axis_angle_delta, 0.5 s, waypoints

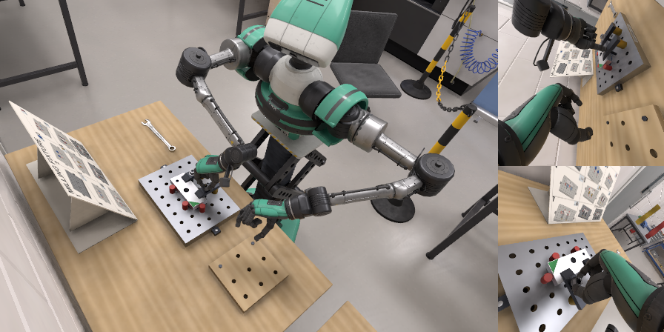R 430 47 94, -3 -1 -100, 52 -85 0, 5, tips 16 32 124, 16 59 125, 7 45 63, -10 43 56, -22 41 51. L 452 278 150, 57 2 -82, -35 91 -22, 32, tips 15 -14 124, 15 -79 125, 6 -44 74, -10 -40 66, -21 -39 60. Base. Camera 850 564 970, -51 -43 -75, -75 64 14

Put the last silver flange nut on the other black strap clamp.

right position: 0.0 0.1 0.1; rotation: 0.00 0.04 1.00 6.6; gripper: 0.8; thumb: 0.0 -0.2 0.0; index: 0.0 0.1 0.0; middle: 0.0 -0.1 0.0; ring: 0.0 0.0 0.0; little: 0.0 0.0 0.0
left position: 0.0 0.0 0.0; rotation: 0.65 0.55 -0.52 0.1; gripper: 3.2; thumb: 0.0 -0.1 0.0; index: 0.0 0.0 0.0; middle: 0.0 0.0 0.0; ring: 0.0 0.0 0.0; little: 0.0 0.0 0.0
base: 0.0 0.0 0.0
